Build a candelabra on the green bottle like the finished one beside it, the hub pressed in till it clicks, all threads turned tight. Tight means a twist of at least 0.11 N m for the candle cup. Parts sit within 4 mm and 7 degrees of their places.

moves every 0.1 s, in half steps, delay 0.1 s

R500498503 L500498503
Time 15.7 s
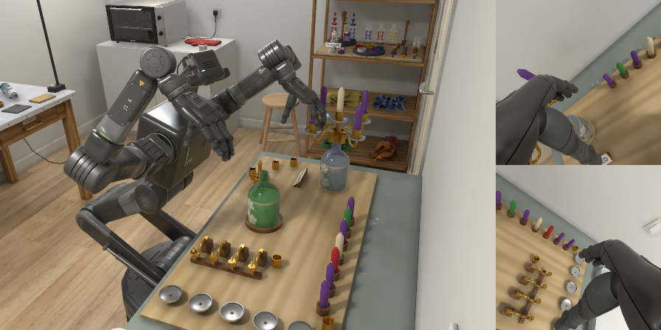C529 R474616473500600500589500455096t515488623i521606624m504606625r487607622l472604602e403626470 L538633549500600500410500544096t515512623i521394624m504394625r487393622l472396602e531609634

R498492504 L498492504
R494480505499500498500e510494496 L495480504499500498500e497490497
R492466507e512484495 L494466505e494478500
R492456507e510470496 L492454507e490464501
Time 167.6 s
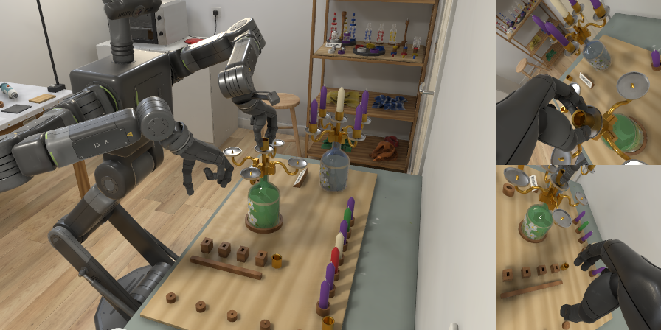C529 R473634460500600500588500548064t515507625i524586626m506586626r490541566l479539560e379599427 L509633519499600500425499434019t514472624i524439626m506437625r490460563l479461557e497572580

L497496503500614500500
L497498503500614500500r500500497l500500498
L497498503500614500500i497510496r500500497l500500498
L497496503498614501500e530520601
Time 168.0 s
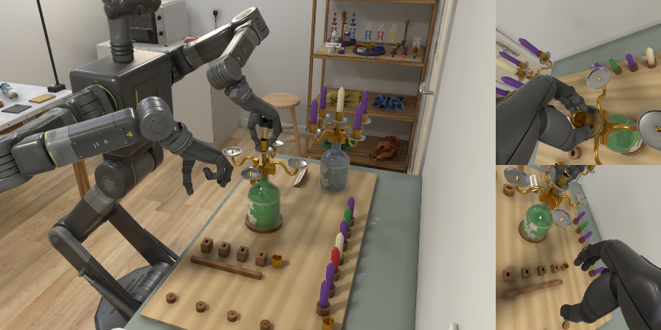C529 R473634460500600500588500548064t515507625i524586626m506586626r490541566l479539560e379599427 L509633519500600500400500506019t515472624i524438626m506437625r490460560l479461554e502570597

L497498503498614501500r500499498l500499498
L497498505500614500500e523538597
L497496505500610500500
L498498504500602500500r500499499l500499499
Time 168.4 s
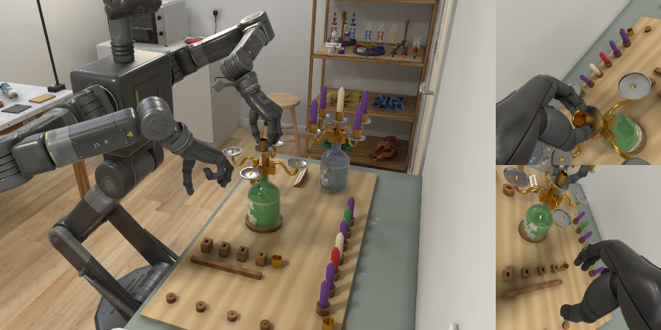C529 R473633460501600500588500548064t515507625i524586626m506586626r490541566l479539560e379599427 L508633519500600501433499574020t515472624i523438626m506437625r490459558l479460552e507577615

L498498504498596501500
L498498504500594503500
L500498506500592503500t502484496r499499499l500499499
L500498506500592503500
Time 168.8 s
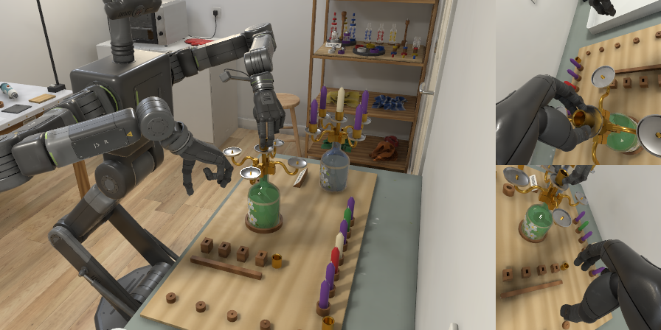C529 R473634460500600500588500548064t515507625i524586626m506586626r490541566l479539560e379599427 L508634519501600501492499600020t515472624i523438626m506437625r490458557l478459551e509588622

L500498506501596502500
L498498504501604502500
L498498504501610502500
L498498504500614503500
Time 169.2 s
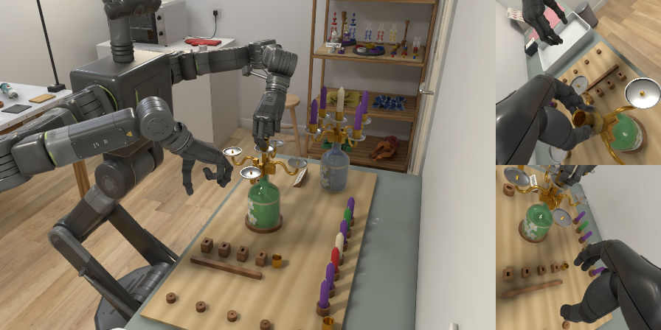C529 R472634460501600500588500548064t515507625i524586626m506586626r490541566l479539560e379599427 L508634519501600500557499582020t516472624i523437626m506437625r490458556l478458551e512599612

L500498506501616502500e491510392
L501498504501618502500
L500498503500616500500e471482382
L498498504500614500500e464464388
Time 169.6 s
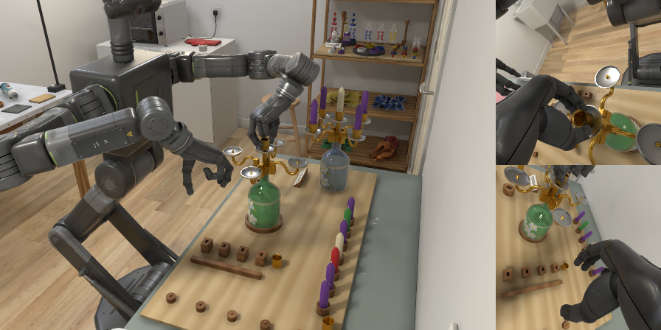C529 R472634460500600500588500548064t515507625i524586626m506586626r490541566l479539560e379599427 L508634519500600500599500516019t516472624i523437626m506437625r490458556l478458551e509599590

L500498506502602499500e458442406
Re498500501 L501498504502584499500t500484495r500499499e453424424
L501498504500574500500e447414432
L501498504500574500500e432412434
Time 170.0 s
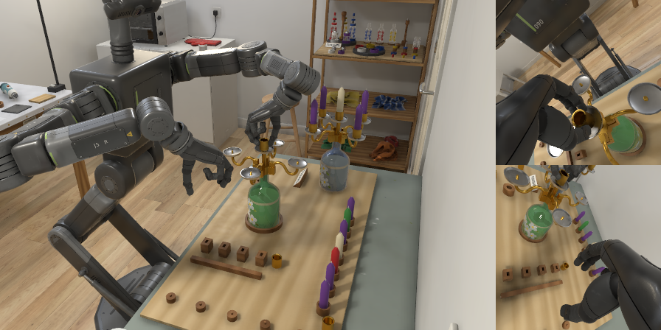C529 R473634460500600500588500548064t515507625i524586626m506586626r490541566l479539560e379599427 L508634519500600500592500462019t515472624i523438625m506437625r490458556l478458551e503590578

L501498504499578498500e431424436
L501498504499580498500e437442446
L500498506500558500500
hold
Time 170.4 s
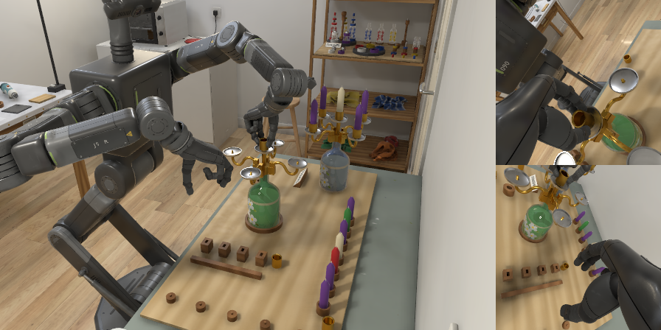C529 R472634460501600500588500548064t515507625i524586626m506586626r490541566l479539560e379599427 L508634520500600499558499419020t514472624i523438625m506437625r490457556l478458551e489574565

L501498504500508500500
hold
hold
L500498503500496500500t502490497i500506498m500505498
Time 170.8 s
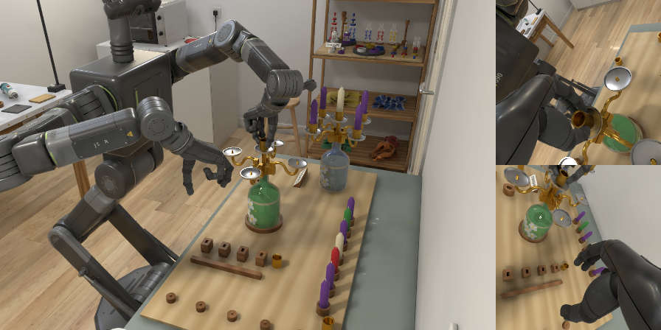C529 R473634460500600500588500548064t515507625i524586626m506586626r490541566l479539560e379599427 L509634520500600500555500417020t514472624i523438625m506437625r490457556l478458551e489574565

L500498503500494500500t500498500i500501500m500501500
L500498503500490500500t500501500i500499500m500499500
L500498503500482500500t500501500i499498500m500499500
L500498503500448500500t501502500i499498500m500498500e526522520
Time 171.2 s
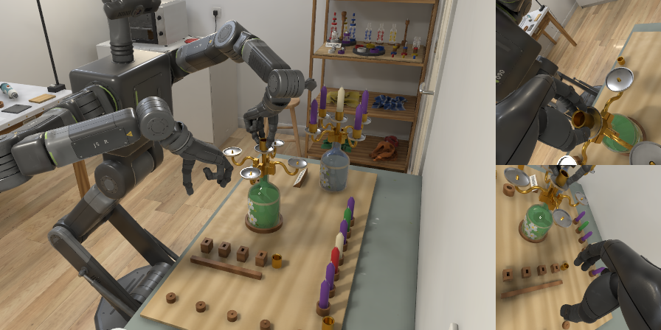C529 R473634460500600500588500548064t515507625i524586626m506586626r490541566l479539560e379599427 L509634520500600500561500421023t513474624i524437625m506435625r490457556l478458551e489575565

L500498503499410498500t501502500i500497500m500498500e553534549
L500500503500388500500t501506500i500491500m500493500r500501502l500501502e567544577
L498498504500384500500t501504500i500491500m500493500r500501503l500501503e568542597
L497498505500384500500i500495500r500502507l501503504e565544611
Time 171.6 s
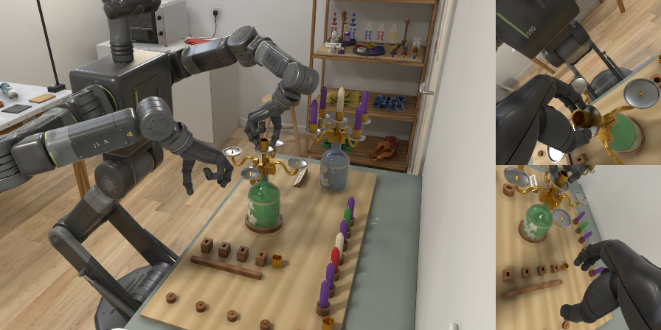C529 R473634460500600500588500548064t515507625i524586626m506586626r490541566l479539560e379599427 L509634520501600501597499477035t514479624i523428626m506429625r490458557l478459552e501582579

L495494504500384500500m500498500r500500505l501501505e556544619
L497494503498384501500r500500503
L496496501497382500500r500500502l500500503
L496496501497382500500r500500502e505466610
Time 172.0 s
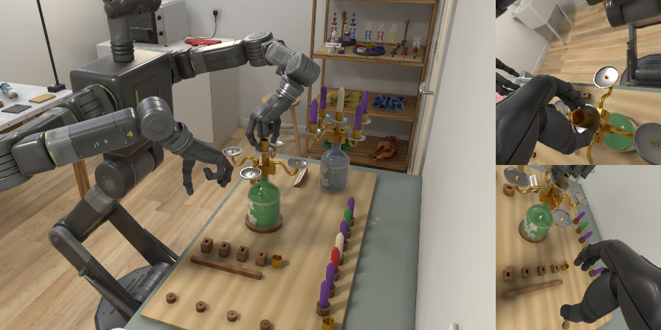C529 R473634460500600500588500548064t515507625i524586626m506586626r490541566l479539560e379599427 L509633520500600501585499553037t515479624i523427626m506427625r490459563l478461557e509587603

L496498501497384500500r500500502l500500502
L497496503497388500500r500500502e476428576
L497498503497392500500l501500501
L496498501498398501500r500501501e444384517
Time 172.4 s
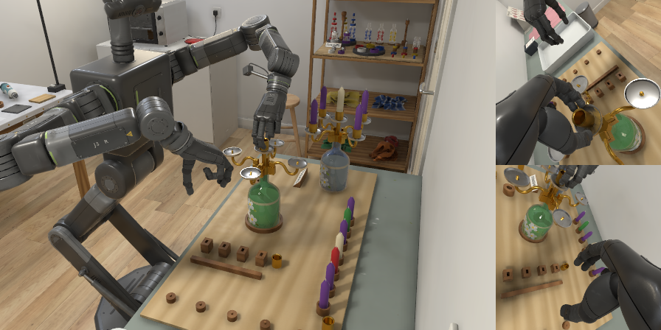C529 R473634460500600500588500548064t515507625i524586626m506586626r490541566l479539560e379599427 L509633520500600501523499597037t515479624i523427626m506427625r490459565l478461559e505573618

L496498501498404501500
L496496501500410500500
L496498501500414500500e369356407
L498498501500414500500
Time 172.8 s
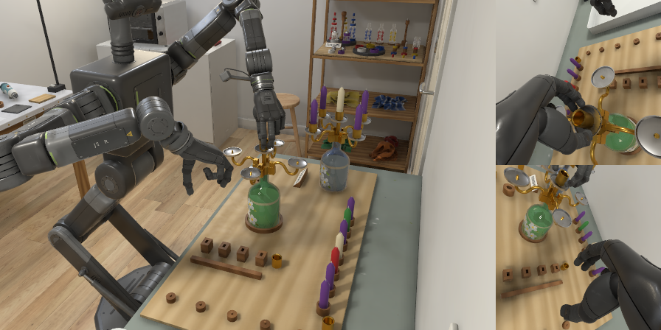C529 R473633460500600500588500548064t515507625i524586626m506586626r490541566l479539560e379599427 L508634519499600501462499592037t515479624i523427626m506427625r490460566l479461560e486547609

L503496503499416498500e352412382
L504496505499420498500e389456406
L502498506500422500500e429484434
R502496506498498501500 L503498503498418501500e464500449
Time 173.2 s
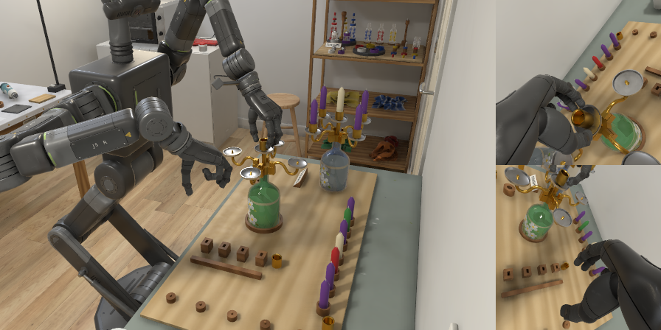C529 R472634460501600500588500548064t515507625i524586626m506586626r490541566l479539560e379599427 L508633520500600500419499559037t515479624i523427626m506427625r490460566l479461560e464535590

L502498499498404501500e497514454
R501498502 L502498499499392498500e527530455
L502500499500384500500e551548453
L501500502500400500500e557554459
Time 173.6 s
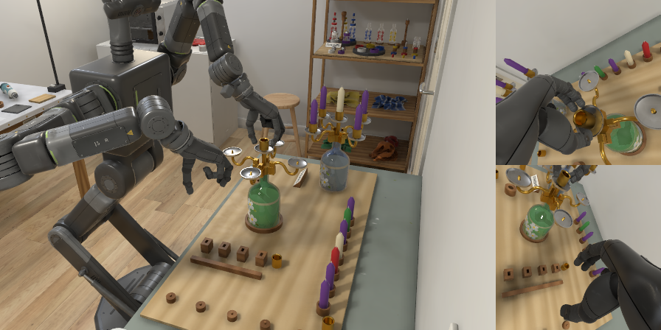C529 R472634461500600499587500549064t515507625i524586626m506586626r490541566l479539560e380598427 L509633519500600499400500492037t515479624i523427626m506427625r490460566l479461560e467540581

L500500503501440502500
hold
L498498504500496500500
hold
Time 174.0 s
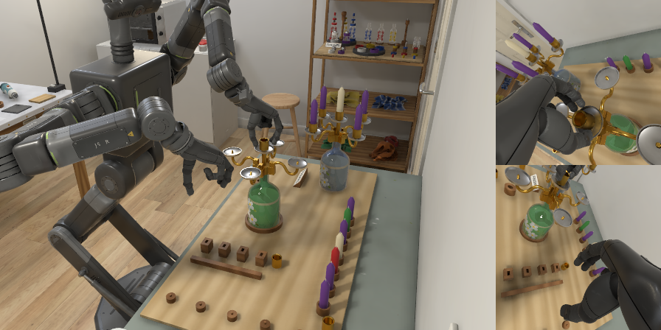C529 R473634460500600499587500549064t515507625i524586626m506586626r490541566l479539560e380599427 L509633519500600500406500466037t515479624i523427626m506427625r490460566l479461560e471544578

hold
hold
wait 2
L501500502
hold
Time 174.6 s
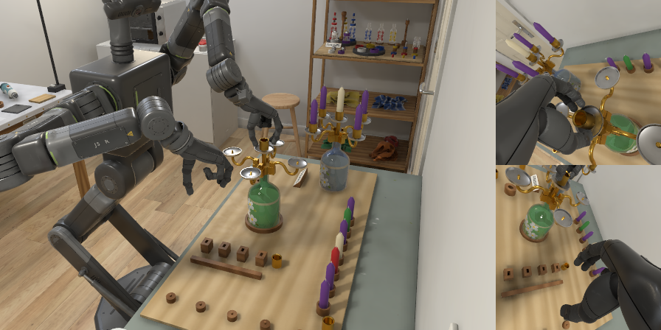C529 R472634460500600500587500549064t515507625i524586626m506586626r490541566l479539560e380599427 L509633519500600500406500466037t515479624i523427626m506427625r490460566l479461560e471544578

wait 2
L501498502500502500500t500496500i500505500m500505500e511506504
L501498502500504500500t500495500e518508508
L500498503500504500500i500506500m500505500e519508510
L500498503500506500500t500496500i500506500m500505500e516506510
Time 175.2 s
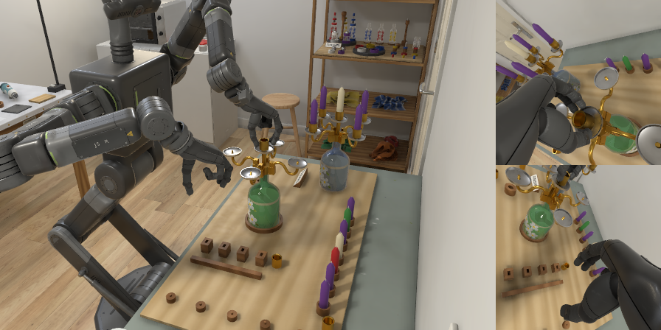C529 R472634460500600500587500549064t515507625i524586626m506586626r490541566l479539560e380599427 L509633519500600500405500468029t515476624i523432626m506431625r490460566l479461560e474545579

L500498503500510500500t500501500i500506500m500505500e519506513
L500498503500516500500i500506500m500505500e523508520
L498500504500536500500i500506500m500505500e544516541
L497500503498560501500t500498500i500502500m500501500e570530569
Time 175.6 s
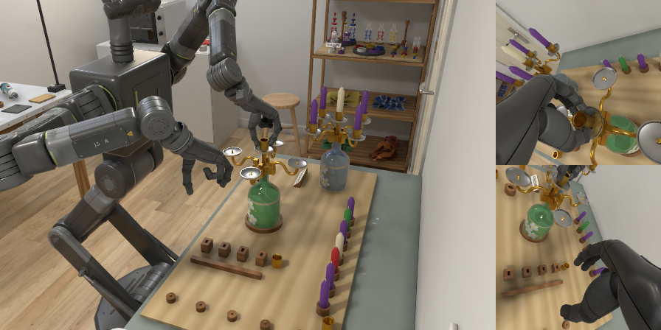C529 R472634460500600500587500549064t515507625i524586626m506586626r490541566l479539560e380599427 L509633519500600500403500476024t515476624i524438626m506437626r490460566l479461560e479547584

L497500503498588501500t501489498i499505498m500504498r500500499l500500499e595552600
L497500503498606501500t502480495i498510496m499508496r500500497l500500497
L497498503500616500500t502476493i498513495m499511495
L497498503500616500500r500500497l501499497
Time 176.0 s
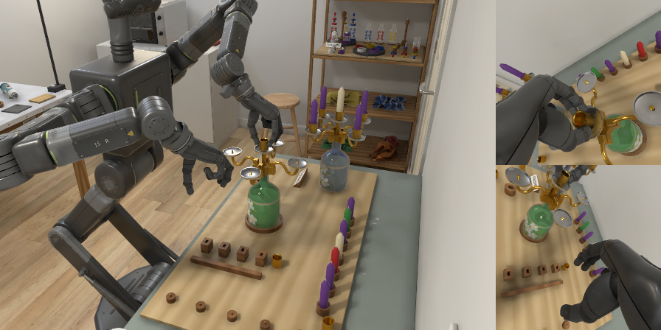C529 R473634461500600499587500549064t515507625i524586626m506586626r490541566l479539560e380598427 L509634519499600500404499527020t516473624i524438626m506438625r490460565l479461558e492554600

L497498503499606498500t501477493i498514495m500511496r500500497l501499498
L498498504497596500500m500511495l501499498
L498498504498590501500r500500497l500500498
L498498504498586501500e540592537
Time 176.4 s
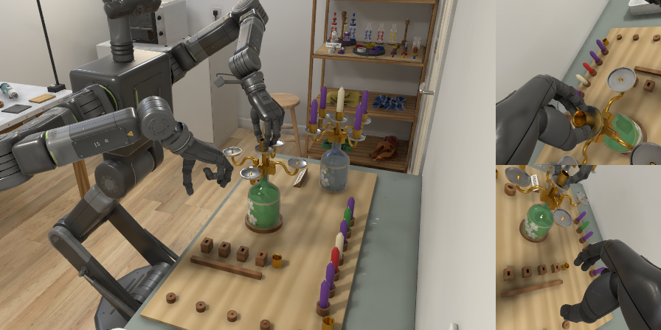C529 R473634460500600500587500549064t515507625i524586626m506586626r490541566l479539560e379598427 L509634519500600500454500589019t515472624i524439626m506438625r490460561l479460555e503568619

L498498504498586501500r500499497l500500498
L500498506500588503500t501479493l500499498
L500498506500592500500r500499498l500499498
L500498503500596500500t501478492r500499498
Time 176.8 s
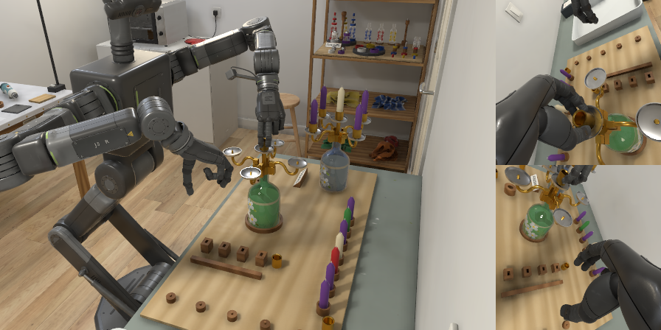C529 R473634460500600500587500549064t515507625i524586626m506586626r490541566l479539560e379599427 L509633519500600501511499599019t515472624i524439626m506438625r490459558l478459552e509586620

L500500503500606500500l500499499
L500500503501614502500i497515495r499499499e506544407
L500498503501620502500
L500498503501620502500e484510378
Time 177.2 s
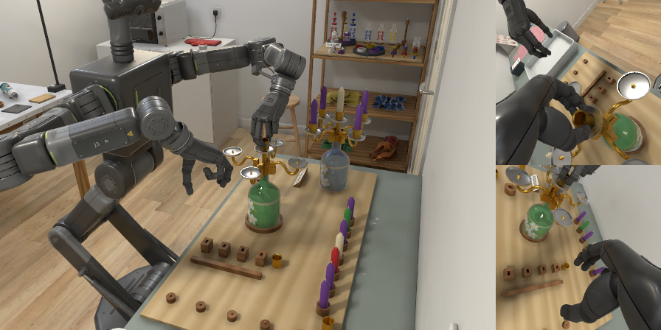C529 R472634460500600499587500549064t515507625i524586626m506586626r490541566l479539560e380599427 L509634519501600500574499567018t515472624i524438626m506438625r490458556l478458551e511596604

L497498503501586502500
L497498503501540502500
hold
L501498504502502499500
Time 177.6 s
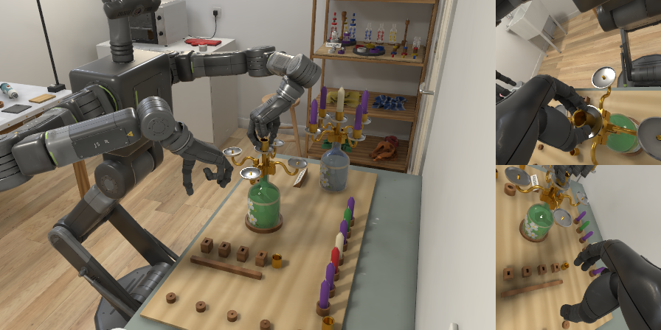C529 R472634460500600500587500549064t515507625i524586626m506586626r490541566l479539560e380598427 L508634519499600500597501524018t515472624i524438626m506438625r490458556l478458551e509597593

L500498503
L500498503502508499500
L500498503502528499500
L500498503502546499500
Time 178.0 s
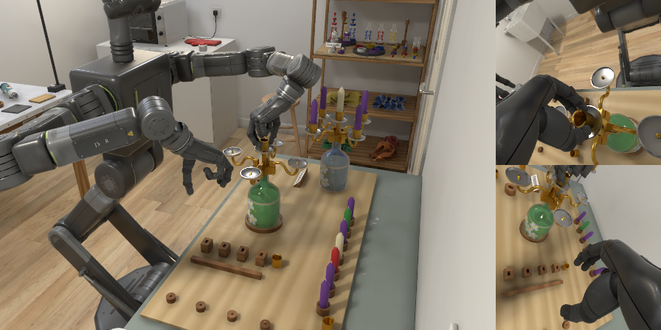C529 R472634460500600499587500549064t515507625i524586626m506586626r490541566l479539560e380598427 L508634519500600500597500522018t515472624i524438626m506438625r490458556l478458551e509597593

L500498503502554499500
L500498503500548500500
L500498503500530500500
hold
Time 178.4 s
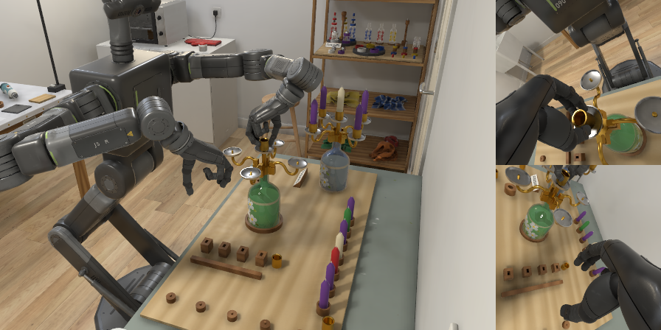C529 R472634460500600500587500549064t515507625i524586626m506586626r490541566l479539560e380598427 L508634519499600500599501488018t516472624i524438626m506438625r490458556l478458551e506597582

hold
hold
L501498504502520499500e487474482
L501498504500538497500e480454467
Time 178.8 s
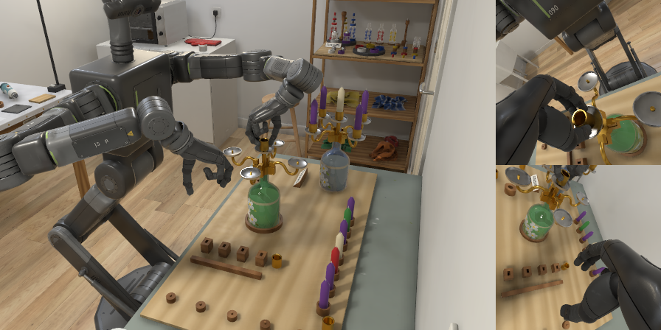C529 R472634460500600499587500549064t515507625i524586626m506586626r490541566l479539560e380598427 L508634519499600500599501484018t516472624i524438626m506438625r490458556l478458551e505595581

L500498503500534497500
Lt498478493i497516494m500511496r500499500
hold
hold
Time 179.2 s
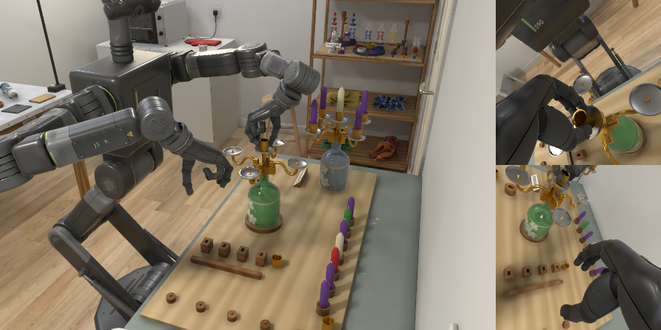C529 R472634460500600500587500549064t515507625i524586626m506586626r490541566l479539560e380599427 L508634519500600500594500467018t517472624i524438626m506439625r490458556l478458551e503591578

hold
L500498503500490500500t498489497i499508498m500505498
L500496503500480500500t500500499i500500501m500501500
L501496504500478500500t500501500i500499500m500499500
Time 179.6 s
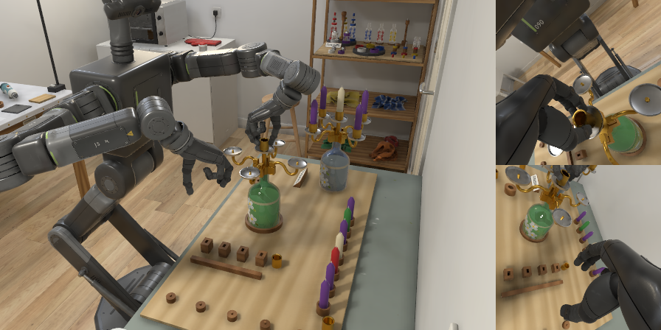C529 R472634460500600499587500549064t515507625i524586626m506586626r490541566l479539560e380599427 L508634519500600500595500469019t517472624i524438626m505439625r490457556l478458551e503591578

L500496503502482499500t500501500i500499500m500499500
L500492503t501502500i500498499m500499499e498488504
L498486501t501503500i500498499m500498499
L498476501t500508500i499490499m500491499r500502503l501502502
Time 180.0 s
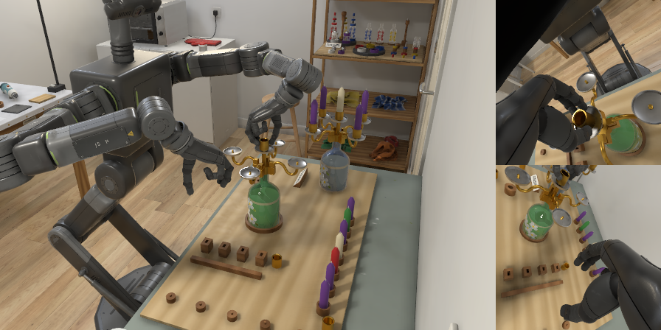C529 R473634460500600500587500549064t515507625i524586626m506586626r490541566l479539560e379598427 L509633520500600500598500480024t517474624i524435626m505435626r490457556l478458551e504590581

L499470508500494500500t498510500i499488499m501486499r500503504l500501503
L502466538500468500500t498507500m501489500r500502506l501502506
L505468573500436500500t498503500i500496500m501496500l500500504e535480634
L508472610499408498500l500500502e535478695
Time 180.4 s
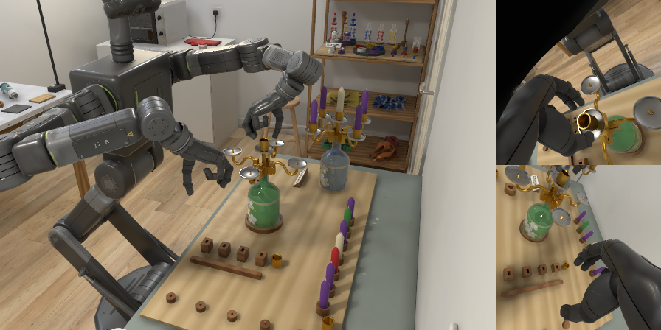C529 R472634460500600500587500549064t515507625i524586626m506586626r490541566l479539560e380598427 L509627523500600501600500493046t516484624i523423625m506422625r490460561l478460556e507587593

L511480631498392501500r500500502l500500502e514484724
L512490638498386501500r500500502e485494730
L513500637498384501500r500500502e456500721
L515512633498384501500r500500502l501500501e432508702
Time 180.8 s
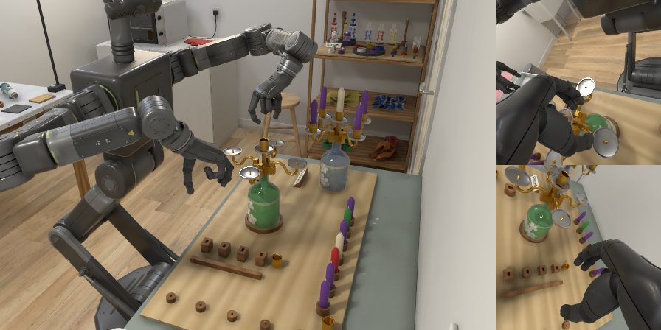C529 R473633461500600499587500549064t515507625i524586626m506586626r490541566l479539560e379599427 L511625545501600501585499553046t515484624i523423626m507423625r490460564l478460558e508585626

L521524630498384501500e412518685
L527542625500386503500e404532658
L533558620500386500500l500501501e400546635
L539576606500386500500e409552603
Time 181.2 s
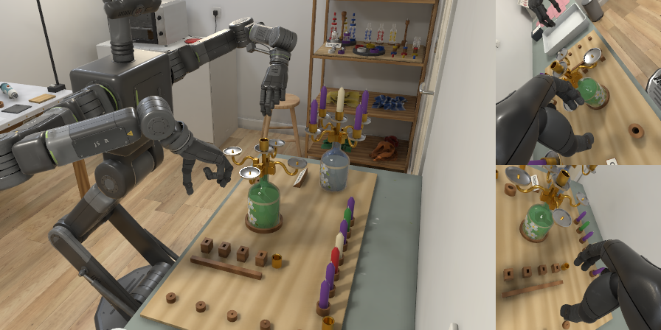C529 R472634461500600500587500549064t515507625i524586626m506586626r490541566l479539560e379599427 L516631574500600500511500599046t515484624i523423626m507423625r490460566l479460559e487591670

L546586593500386500500
L551598580501388502500
L553602570500390500500
L556608565500390500500
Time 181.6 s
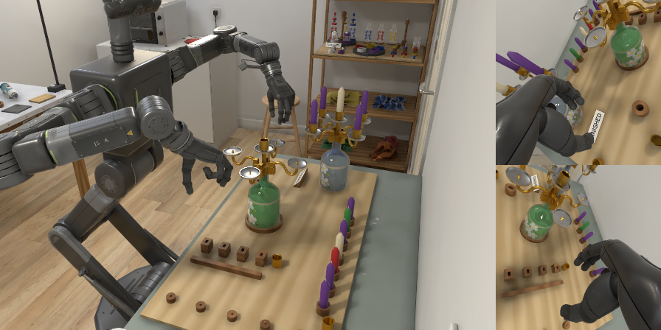C529 R472633461500600499587500549064t515507625i524586626m506586626r490541566l479539560e379599427 L525649592499600500439500579046t515484624i523423626m507423625r490460566l478461560e475600681

Re502500499 L558608564502390499500e515528493
L558612561503388500500
L555616561502388499500
L545608548502398499500
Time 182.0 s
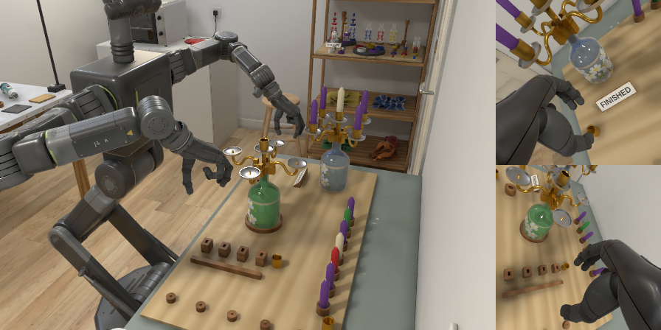C529 R472633461500600499587500549064t515507625i524586626m506586626r490541566l479539560e379599427 L535671604499600499401499516046t515484624i523423626m507423625r490460566l478461560e480605678

L529594533502416499500
L514570517503448497500
L505548506504476499500
L501524502503494500500
